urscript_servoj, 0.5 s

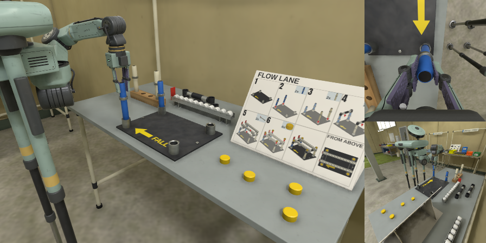R joints -69 111 53 136 -131 -97 14, 477 -43 193, 0 0 -100, -100 2 0, 26. Torso joints 603. Base. Camera -47 -928 485, 64 64 -42, 70 -71 -2
servoj([-1.1999, 1.9391, 0.9323, 2.3741, -2.2833, -1.7016, 0.2440])
rq_move(199)
set_torso([0.603])
set_base([0.000, 0.000, 0.0000])

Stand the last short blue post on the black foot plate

servoj([-1.2052, 1.9097, 1.0104, 2.4409, -2.2101, -1.6420, 0.2316])
rq_move(253)
